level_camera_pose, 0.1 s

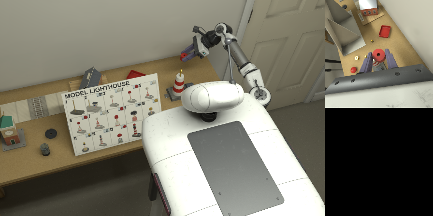R 204 1327 1329, -70 71 -5, -7 0 100, 35. Base. Camera 1548, 6 79 61, 100 -7 0
R551832582430571495493500600035 B500500500

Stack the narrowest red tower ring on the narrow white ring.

R549833572430570490486501599025
